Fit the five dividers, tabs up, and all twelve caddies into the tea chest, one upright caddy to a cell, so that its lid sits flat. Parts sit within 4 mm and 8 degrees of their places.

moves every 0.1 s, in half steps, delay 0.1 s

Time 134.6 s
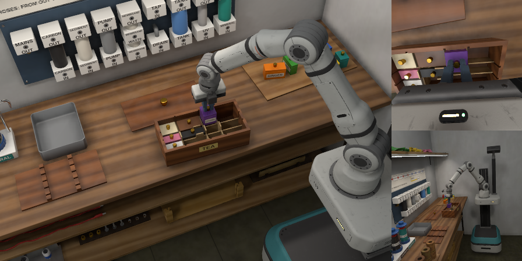C552 R497839537497600509595500532014e563723496

R500532500
R500534500
R500532500
R500524500
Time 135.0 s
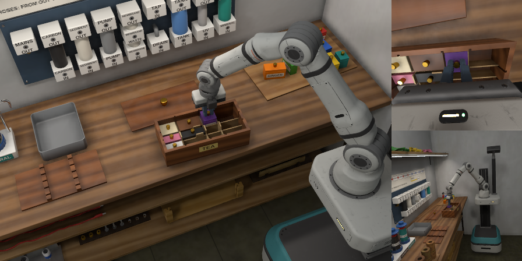C552 R497846537497600509595500532014e560726498

R502518501
hold
R500502500
hold
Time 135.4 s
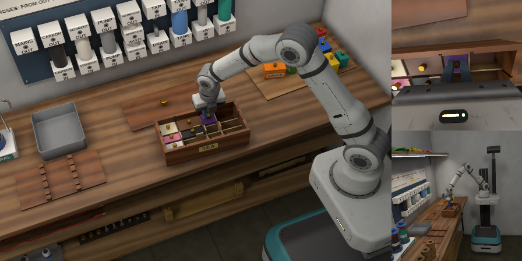C552 R497849537497600509595500532014e559727498

hold
R501500498500500500511
hold
hold
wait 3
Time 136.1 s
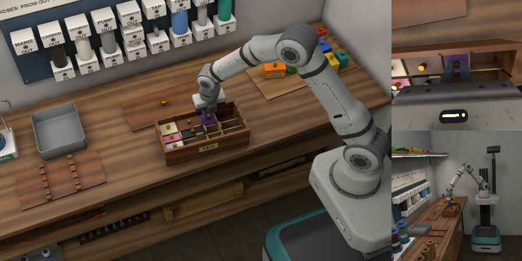C552 R497849537497600509595500532014e559727498

hold
hold
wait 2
R500488500
R500464500
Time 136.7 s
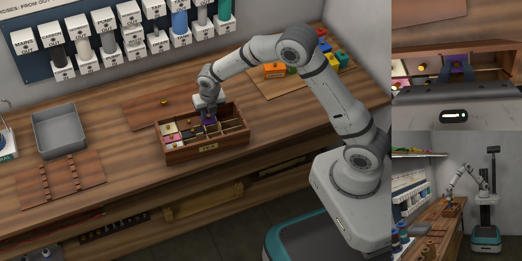C552 R497849537497600509595500532025e559726498

R508444509
R523434525500502500500
R545444546498504499500
R567466567496506499500
